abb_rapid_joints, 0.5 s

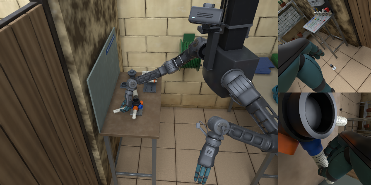R joints 28 31 -32 71 64 -55 -118, 636 -257 880, 68 -10 -73, -24 91 -34, 19, tips 14 31 124, 22 65 125, 4 64 125, -12 58 122. L joints -42 54 53 138 40 -95 63, 346 529 1163, 5 1 -100, -60 -80 -4, 96, tips 15 12 123, 21 -106 124, 4 -106 125, -13 -107 122. Torso joints 492. Base. Camera 679 1019 2054, -11 -77 -62, -98 18 -4
T_ROB_R: MoveAbsJ [28.0,30.6,-31.7,70.9,64.4,-54.8,-118.0], vmax, fine, tool0;
T_ROB_R: g_MoveTo 18.7;
T_ROB_R: Set_thumb [14.1,30.6,123.6];
T_ROB_R: Set_index [21.5,64.5,125.4];
T_ROB_R: Set_middle [4.1,64.2,125.5];
T_ROB_R: Set_ring [-12.1,57.8,121.7];
T_ROB_L: MoveAbsJ [-41.7,53.8,53.3,137.9,39.6,-94.8,62.5], vmax, fine, tool0;
T_ROB_L: g_MoveTo 96.0;
T_ROB_L: Set_thumb [15.0,12.0,123.1];
T_ROB_L: Set_index [21.1,-105.6,124.2];
T_ROB_L: Set_middle [4.0,-106.2,125.3];
T_ROB_L: Set_ring [-12.6,-106.9,121.5];
Set_torso [492.2];
Set_base [0.0,0.0,0.0];

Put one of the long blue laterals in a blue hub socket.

T_ROB_R: MoveAbsJ [22.3,34.9,-30.5,78.6,64.6,-54.7,-115.5], vmax, fine, tool0;
T_ROB_R: g_MoveTo 3.5;
T_ROB_R: Set_thumb [22.3,78.1,95.6];
T_ROB_R: Set_index [19.9,34.9,111.7];
T_ROB_R: Set_middle [5.0,46.7,117.9];
T_ROB_R: Set_ring [-12.2,58.2,121.7];
T_ROB_L: MoveAbsJ [-41.6,53.9,53.4,137.9,39.6,-94.9,62.5], vmax, fine, tool0;
Set_base [0.1,0.1,0.0];
